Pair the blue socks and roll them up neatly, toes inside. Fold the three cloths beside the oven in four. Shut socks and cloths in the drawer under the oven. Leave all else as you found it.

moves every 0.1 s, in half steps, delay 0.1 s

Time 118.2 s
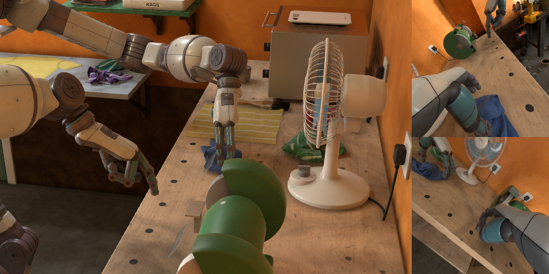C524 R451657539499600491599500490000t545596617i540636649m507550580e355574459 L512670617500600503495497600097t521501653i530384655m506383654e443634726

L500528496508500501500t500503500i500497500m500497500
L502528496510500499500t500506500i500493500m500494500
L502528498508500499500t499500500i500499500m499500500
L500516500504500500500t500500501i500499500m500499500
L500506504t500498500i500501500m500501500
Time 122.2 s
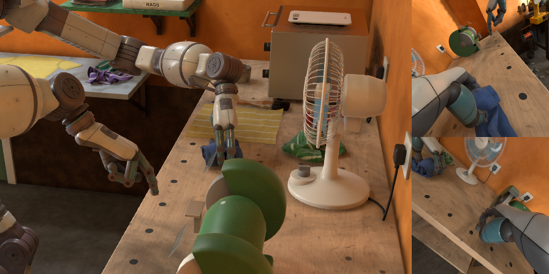C524 R452657539499600491599500490000t545596617i540636649m507550580e355574459 L512675624501599490489510599040t522470652i530411654m506409654e435638735

Lt500498500i500502500
L500500500t500498500i500502500m500502500
Lt500498500i500502500
Lt500497500i500502500m500502500
Li500502500
Li500502500m500502500
Lt500498500i500503500
Lt500497500m500502500
hold
Lt500497500i500502500m500502500
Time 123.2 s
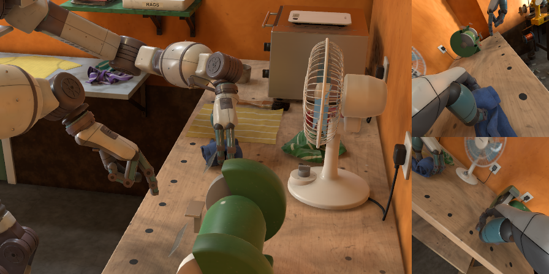C524 R452657539499600491599500490000t545596617i540636649m507550580e355574459 L512675624501599490489510599030t522465653i529416654m506414654e435638735

Li500503500m500502500
Lt500497499i500503499m500502499
Lt500497499i500503499m500503499
hold
Lt500498500
hold
hold
Li500502500
Lt500498500
hold
hold
Lt500498500i500502500m500502501
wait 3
Lt500499500
hold
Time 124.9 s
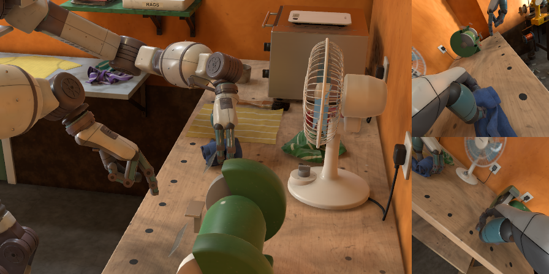C524 R452657539499600491599500490000t545596617i540636649m507550580e355574459 L512675624501599490489510599024t521463653i529420654m506418655e435638735

Lt500499500i500501500
Lt500499500
Lt500499500
hold
Lt500499500
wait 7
L500496502498500498500m500502500
L498494504496498498500t500495498i500503499m500503499
Li500504499
Lt500495499
hold
hold
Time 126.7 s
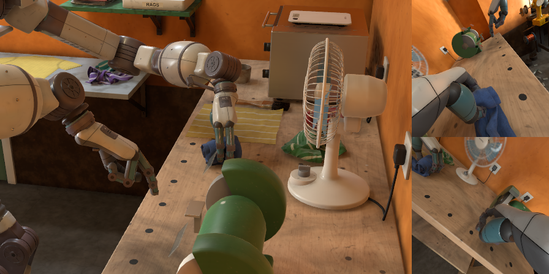C524 R452657539499600491599500490000t545596617i540636649m507550580e355574459 L512675625502599488488512599019t521460652i529422654m506420654e434638736

hold
L500498500
hold
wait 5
L501498506492498499500
L499494512486498499500
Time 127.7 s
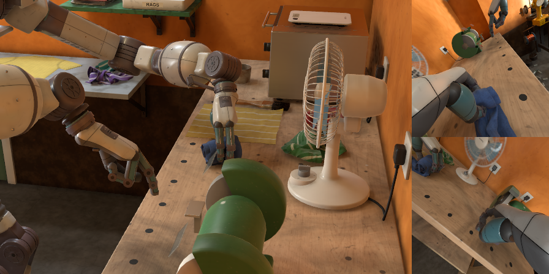C524 R452657539499600491599500490000t545596617i540636649m507550580e355574459 L512674624502599487488513598019t521460653i529422654m506420654e433639737

L497494516482498498500
L497492516482496498500
L497494514482496498500
L497494512482498498500
L495498516480498496500
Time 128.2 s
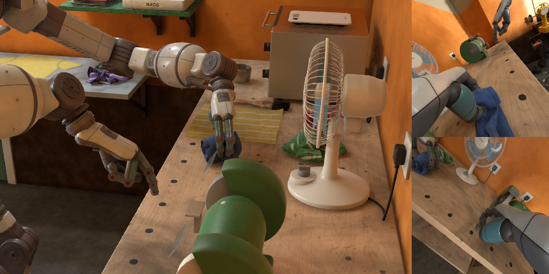C524 R452657539499600491599500490000t545596617i540636649m507550580e355574459 L511672628504595470486531594018t521460652i530422654m506420654e425643743

L496500520478498496500
L496502522478498496500
L496500522478498496500
L496502520478500498500
L496502520478500498500
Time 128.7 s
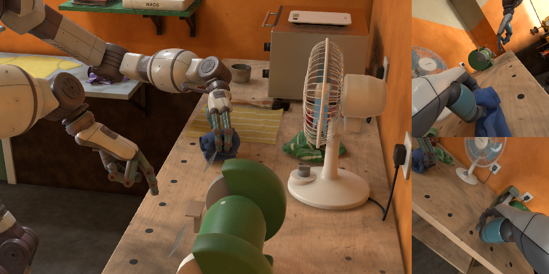C524 R452657539499600491599500490000t545596617i540636649m507550580e355574459 L510671632508587452486548586018t521459652i530422654m506420654e415650747

L496504518482500498500
L495504516488500497500
L495504516492500499500
L495504516492500499500
L495504516490500499500
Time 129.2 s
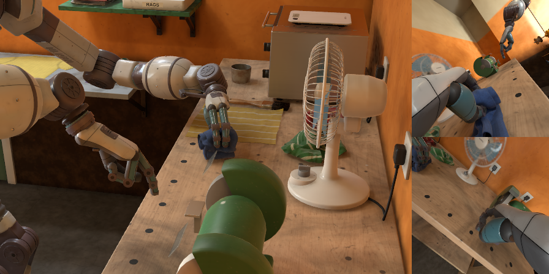C524 R452657539499600491599500490000t545596617i540636649m507550580e355574459 L509672637510580441487560579018t521459652i529422654m506420654e408655747

L497504514492500499500
L499504508
L500500502498502500500
Le502496504
L500500500500500500500
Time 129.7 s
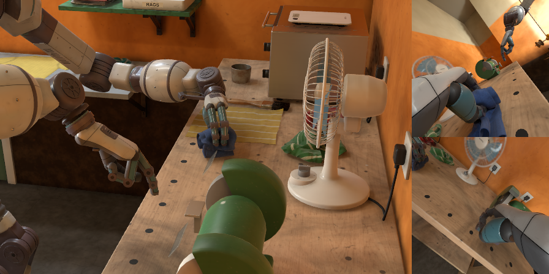C524 R452657539499600491599500490000t545596617i540636649m507550580e355574459 L508672639510577436488564576018t521459652i529422654m506420654e406656747

L500500500
hold
hold
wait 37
L498498504504500502500
L499496508508500501500t500501500i501500500
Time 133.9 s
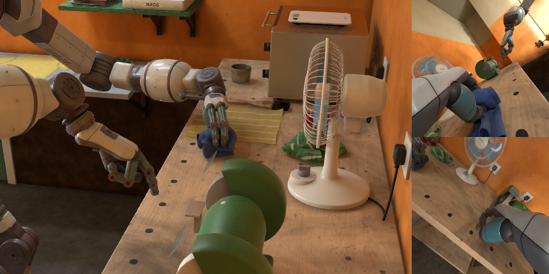C524 R452657539499600491599500490000t545596617i540636649m507550580e355575459 L508672639510577437488564576018t521459652i529422654m506420654e406656748

L499494512510500501500t500504501i500498501m499500501
L499496512510500501500t500506501i500497501m499499501
L499494512512500501500i500497500
L499494510512502503500i500499500
L499492510518502504500t501503500i500498500m500498500
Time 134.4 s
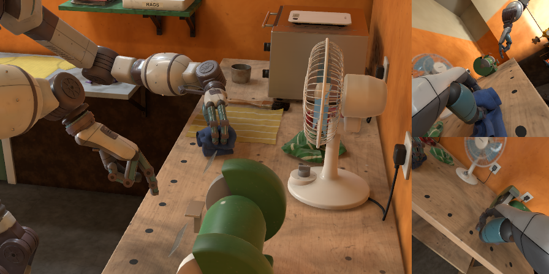C524 R452657539499600491599500490000t545596617i540636649m507550580e355574459 L508671642509583445487556582026t521465653i530419654m505419655e409650752

L499492510524500504500i500499500m500499500
L499490510528500503500t500503500i500498500m500498500
L497492508529502505500t500500499i500499500
L499490510529502505500t500501500i500498500m500498500
L499490510526500504500
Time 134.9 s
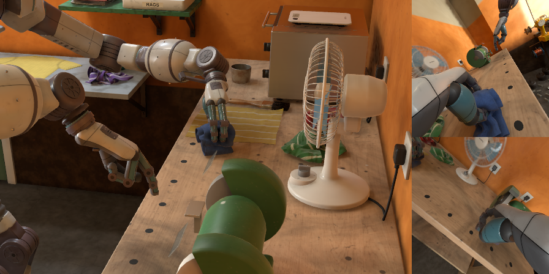C524 R451657539499600491599500490000t545596617i540636649m507550580e355574459 L507670646504595469486531594032t522468653i530416655m505416655e417639756

L501490506518500502500t500503500i500497500m500497499
L500490502t500501500i500499500m500499499
L500490502502500500500t500503500i500496500m500496500
L500490502502500500500t500501500i500499500m500498500
L500490502t500504500i500496500m501496500
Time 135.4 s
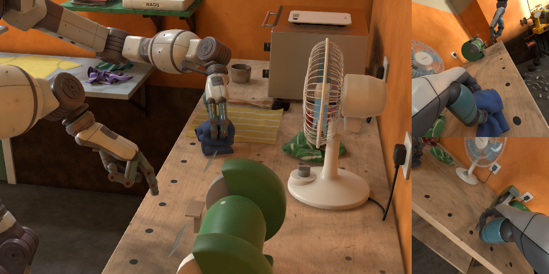C524 R452657539499600491599500490000t545596617i540636649m507550580e355575459 L507667648504597477485523596039t521471653i530413655m505413654e420635756

L500490500504502502500t500501500i500499500m501499500
L500490500t500504500i500496500m500496500
L500490500502500500500t500501500i500499500m500499500
L500494498504500500500t500504500i500496500m500496500
L500494496504500500500t500501500i500499500m500499500
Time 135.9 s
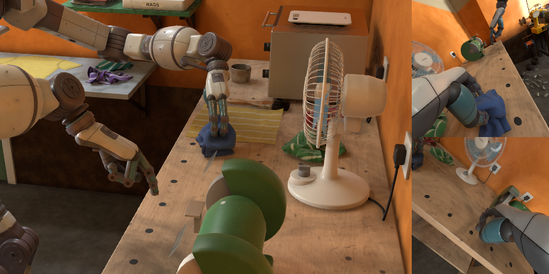C524 R452657539499600491599500490000t545596617i540636649m507550580e355574459 L507665648503598480486520597046t521475653i530409655m506409654e421634756

L501496494504500502500t500504500i500496500m500496500
L501496494504500502500t500501500i500499500m500499500
L501496492504500502500t500504500i500496500m500496500
L499496492506500499500t500501500i500499500m500499500
L501496494506500499500t500504500i500496500m500496500
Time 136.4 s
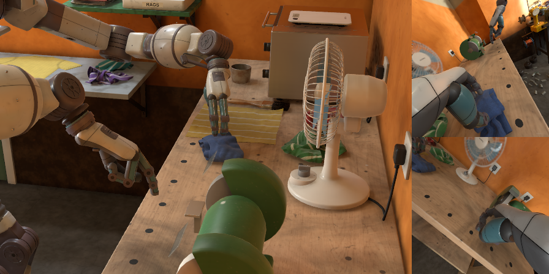C524 R452657539499600491599500490000t545596617i540636649m507550580e355574459 L507664647502599484486516598054t521479653i530405655m506404655e424633754

L501494494504500502500t501501500i500499500m500499500
L501496494504500502500t501504500i500496500m500497500
L501496492504500500500t500502500i500499500m500499500
L501496492504500500500t500505500i500496500m500496500e510490497
L499496494504500502500t500507500i500494500m500494500
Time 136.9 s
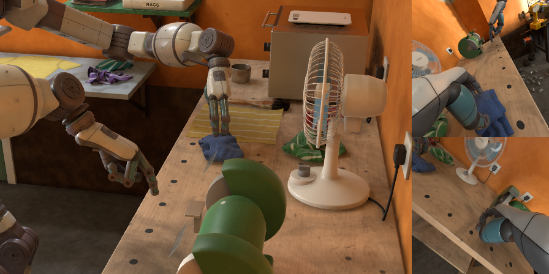C524 R452657539499600491599500490000t545596617i540636649m507550580e355574459 L508663645502599489486511598062t521483653i530401655m506401655e427631752

L500496496t500509500i500491500m500491500
L500500498t500507500
hold
hold
hold
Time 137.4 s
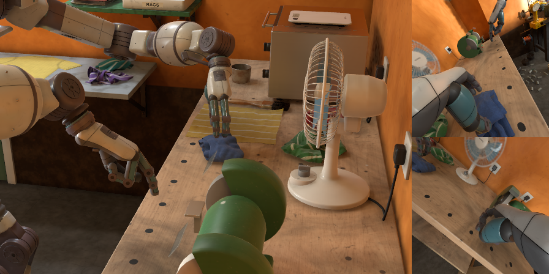C524 R452657539499600491599500490000t545596617i540636649m507550580e355574459 L508662644501600490486510598080t521492653i530392655m506392655e427631752

hold
L502508498504500500500t500498500i500501500m500502500
L503516494506502499500t500497500m500501500
L505524491508502501500t500493500i500503500m500502500
L507528491510502501500t501500500i499500500m500501500
L507528491512504501500t500497500i500502500m500502500
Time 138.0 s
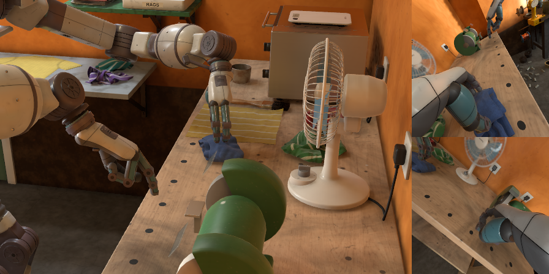C524 R452657539499600491599500490000t545596617i540636649m507550580e355574459 L509667643500600496487504599074t521488653i530394655m506394655e430631748

L505528490512504501500t500502500i500501500m500501500
L505524491510502501500
L503520494508502501500t500499500i500501500m500502500
L501512494506502499500m500501500
L502504496504500500500t500494500i500503500m500502500
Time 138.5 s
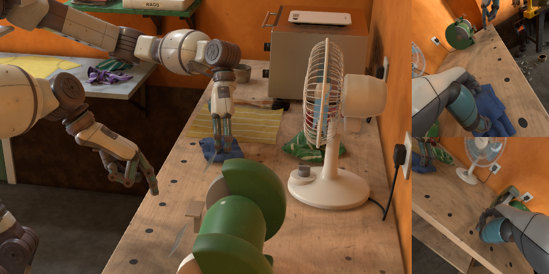C524 R452657539499600491599500490000t545596617i540636649m507550580e355574459 L510673641499600505490495599072t522488653i530395655m506396655e433632744

L502502496504500500500t500494500i500504500
L501502494t500495500i500504500m500502500
L501502494504500502500t500495500i500504500m500503500
L499502494i500503500m500504500
L499502494504500500500t500496500i500503500m500504500
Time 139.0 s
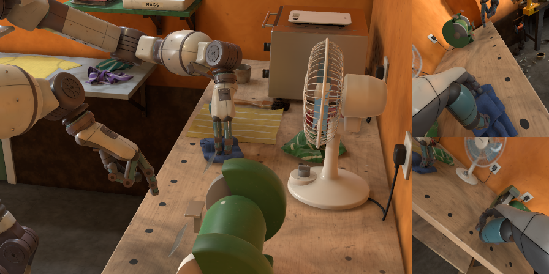C524 R452657539499600491599500490000t545596617i540636649m507550580e355574459 L510673640499600508490492599060t522480653i530401655m506399655e435632741

L501502494t500496499i500504499m500504499
L501500494502500500500t500496499m500503499
L499502494504500502500t500496500i500504500m500503500
L499502494t500497500m500503500
L501504494504500500500t500497500i500503500m500503500
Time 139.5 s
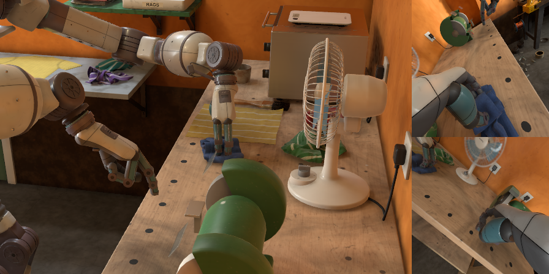C524 R452657539499600491599500490000t545596617i540636649m507550580e355574459 L510674639498599511490489599049t522475653i530406654m506405654e437631739

L500504496504500500500t500496500i500503500m500503500
L500502496504500500500i500503500m500503500
L501502494508500501500t500496500i500503500
L501502492510500501500i500503500m500503500
L501500490512500501500t500496499i500503500m500503500
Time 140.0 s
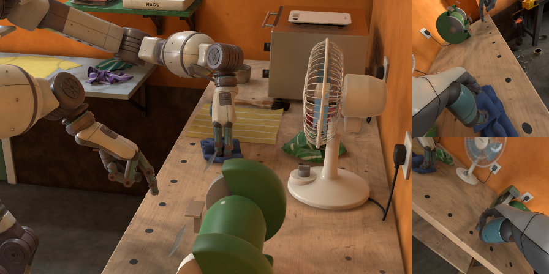C524 R451657539499600491599500490000t545596617i540636649m507550580e355574459 L510674637498598517490483598041t522471653i530411654m506409654e439631736

L501502492512500501500i500503500m500503500
L501502492512500501500t500497500
L501502492512500501500t500497500i500502500m500502500
L501504492514500501500
L501504492514500501500t500497500i500502500m500502500
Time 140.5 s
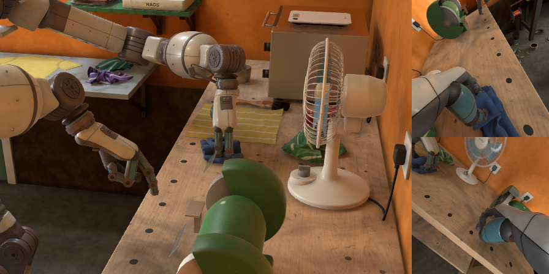C524 R451657539499600491599500490000t545596617i540636649m507550580e355574459 L511674636497596529490471595033t522467653i530415654m506413654e443629731

L501504492512500503500
L501504492512500503500t500497500i500502500m500502501
L501504494514500501500t500497499m500501500
L499504494512500501500t500497499i500501500m500501500
L500506496508500501500t500497499i500501500m500501500
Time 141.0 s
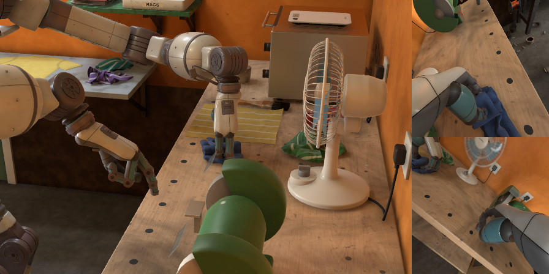C524 R451657539499600491599500490000t545596617i540636649m507550580e355574459 L511674634496592539490460591026t522464652i530419654m506417653e447627725

Lt500498500
hold
L500504502t500498500m500500501
Li500501500
hold
Lt500497500
Lm500501500
hold
Lt500497499i500501500
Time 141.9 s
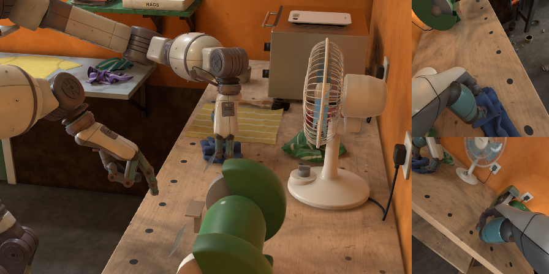C524 R451657539499600491599500490000t545596617i540636649m507550580e355574459 L511674634496591541490459591020t522461652i530421653m506421653e448627724

Lm500501500
Li500501500
hold
hold
hold
hold
hold
hold
Li500501500
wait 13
L500498502496500498500
L500492502490500499500
L500488504486500499500
L500486502482500500500
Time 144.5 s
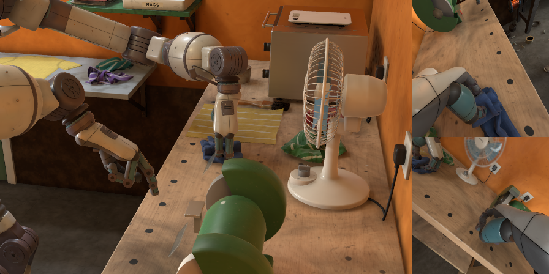C524 R452657539499600491599500490000t545596617i540636649m507550580e355574459 L511673634496593536490463593019t522460652i530422654m506421653e446627727

L498484498480500498500
L500480496478500498500
L502478496476500498500e483504530
L501480494474500498500
L501480492472500497500
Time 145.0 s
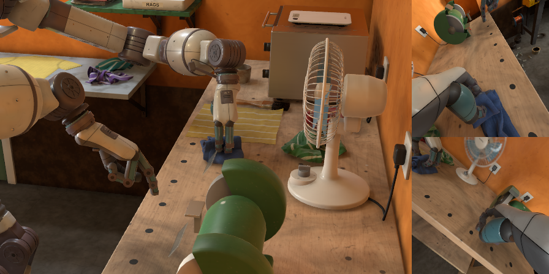C524 R452657539499600491599500490000t545596617i540636649m507550580e355575459 L511668632498599517490483598019t522460652i530422654m506421654e442629734

L501480490472500497500
L501482488472500497500
L503484488472500497500
L503488486472500499500
L501490486472500499500
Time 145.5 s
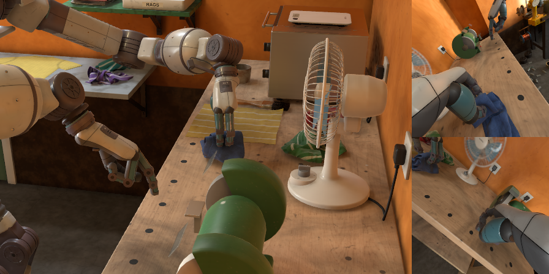C524 R452657539499600491599500490000t545596617i540636649m507550580e355575459 L512663627501600490490510599018t522460652i530422654m506421654e435635738

L501492486474500498500
L503492486478498498500
L501494486480500498500
L499496488482500498500
L501496492484500497500
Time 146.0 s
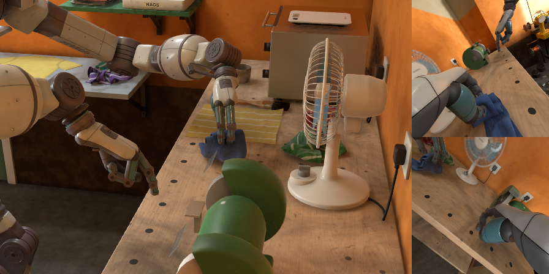C524 R452657539499600491599500490000t545596617i540636649m507550580e355575459 L512661623503595469490531594018t522460652i530422654m506421654e430642738

L501498492488500499500
L502498496494500499500
hold
hold
hold
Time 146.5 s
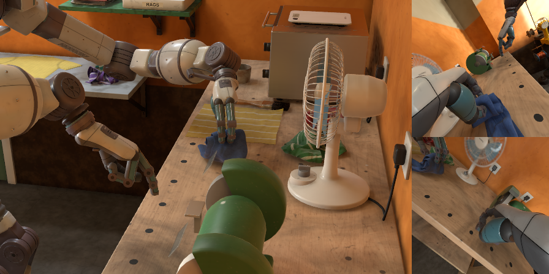C524 R452657539499600491599500490000t545596617i540636649m507550580e355575459 L512660621504592462490538592018t522460652i530422654m506421654e429644738

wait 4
L498504498496500500500
L498508496
L495514494494500501500
L495512494492500499500
L494518497492500499500
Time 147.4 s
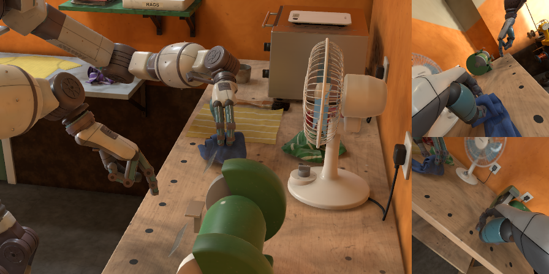C524 R452657539499600491599500490000t545596617i540636649m507550580e355575459 L511663620504590458491543590018t522460652i530422654m506421654e426647737

L494518501492500499500
L492522505490500499500
L493520511488498499500
L493518517488498499500
L494516523490500499500
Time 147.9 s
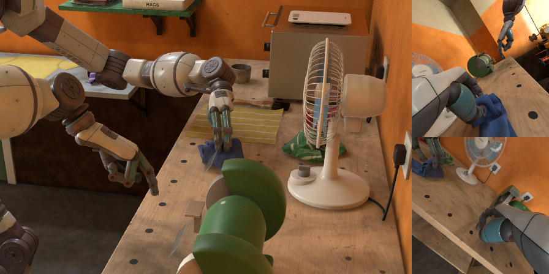C524 R452657539499600491599500490000t545596617i540636649m507550580e355575459 L510667621506586449490551585018t522460652i530422654m506421654e420652738

L494514525490500499500
L496512522488500499500e477510510
L498512522490500499500e479510508
L498510522492500499500t500499500e480512504
L498510518492500499500e482514502
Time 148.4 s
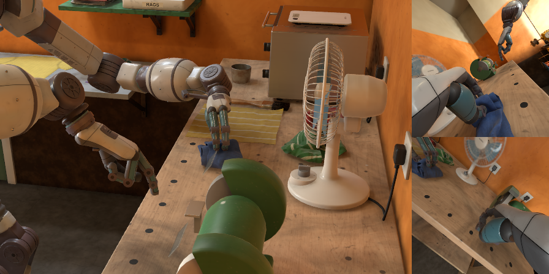C524 R452657539499600491599500490000t545596617i540636649m507550580e355574459 L509670627507580441491559580018t522459652i530422654m506421654e413656740

L497508514492500499500
L497508512494500501500
L499506510494502501500t500499500
hold
L500502502500500500500i500501500
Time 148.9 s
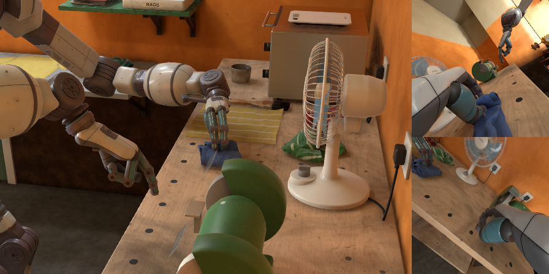C524 R452657539499600491599500490000t545596617i540636649m507550580e355574459 L508672630506577436492564576017t522459652i530422654m506421654e410659740

Lm500501500
hold
Lt500499500
Li500501500
hold
Lt500499500m500501500
Li500501500
Lt500498500
hold
Li500502500m500501500
hold
Lt500498500m500502500
hold
Li500502499
Lt500497499m500502500
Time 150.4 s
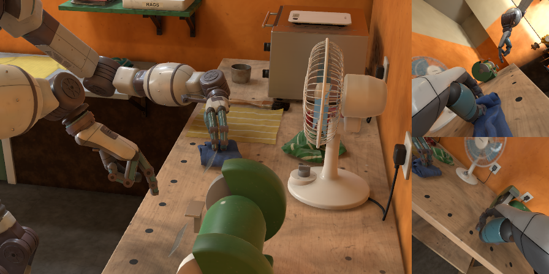C524 R452657539499600491599500490000t545596617i540636649m507550580e355574459 L508672630507577437492564577012t522456652i530425654m506424654e410658740

Li500502500
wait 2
Li500503499
hold
L500500500506500501500t500498500i500502500
L500498504514500503500t500502500i500499500m500499500
L501496508522500502500t500506500i500496500m500497500
L499498508524500502500t500508500i500494500m500495500
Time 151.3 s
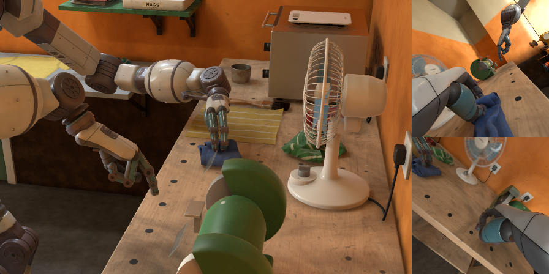C524 R452657539499600491599500490000t545596617i540636649m507550580e355574459 L508672631506583444491556582016t522459653i530424654m506423654e413654743

L499496506524500502500t500505501i500496501m500498501
L499496506524500502500t500505501i500495501m500496501
L499496506526500504500i500497500m500497500
L499498508526500504500t500505500i500496500m500495500
L501498508526500502500t500501500i500499500m500499500
